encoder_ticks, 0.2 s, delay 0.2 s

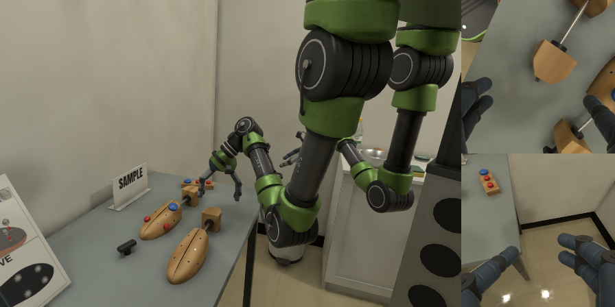R joints 29 -7 124 62 -107 46, 497 -260 136, 74 21 -63, 33 -94 7, 45, tips 0 -31 146, 12 31 147, -12 31 147. L joints -26 8 114 -48 -108 -121, 484 124 106, 1 10 -100, 57 82 9, 106, tips 0 62 146, 12 -61 147, -12 -61 147. Torso joints 576. Base. Camera -162 709 543, 68 -66 -32, -69 -73 5
2381,1967,3461,2756,825,2569,45,0,-31,146,12,31,147,-12,31,147,1751,2142,3345,1503,816,668,106,0,62,146,12,-61,147,-12,-61,147,576,0,0,2048

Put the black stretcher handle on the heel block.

2199,2110,3306,2739,821,2570,32,0,-28,146,12,27,147,-12,27,147,1835,2064,3479,1676,818,1018,107,0,63,146,12,-61,147,-12,-61,147,576,0,0,2048
